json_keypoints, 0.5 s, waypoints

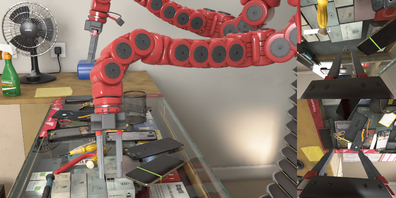R 733 -215 978, 21 -2 -98, 9 100 0, 80. L 682 349 801, 0 40 -91, -100 0 0, 29. Camera 692 1068 1183, -13 -95 -27, -99 13 0
{"right": {"points": [707.4, -212.6, 1095.5, 728.0, -264.6, 978.1, 737.0, -165.0, 978.2]}, "left": {"points": [682.0, 300.4, 911.0, 657.0, 348.9, 801.3, 706.0, 348.8, 801.1]}}

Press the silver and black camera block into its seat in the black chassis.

{"right": {"points": [707.1, -212.7, 1095.4, 727.8, -264.8, 978.1, 736.8, -165.2, 978.1]}, "left": {"points": [682.0, 299.5, 903.1, 657.3, 348.0, 793.4, 706.3, 347.9, 793.3]}}
